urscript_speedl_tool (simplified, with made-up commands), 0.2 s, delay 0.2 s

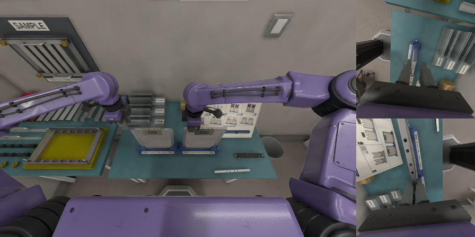R 61 475 279, 1 100 0, 0 0 -100, 10. L -227 440 280, 0 100 0, 0 0 100, 26. Base. Head 0 55. Camera 1451, 0 82 57, 100 0 0

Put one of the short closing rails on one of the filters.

right: speedl(in_tool([-0.001, 0.004, 0.003, 0.00, 0.00, 0.00]), a=5)
right: rq_move(255)
left: speedl(in_tool([0.000, 0.000, 0.000, 0.00, 0.00, 0.00]), a=5)
left: rq_move(185)
set_base([0.000, 0.000, 0.00])
set_head([0.00, 0.00])
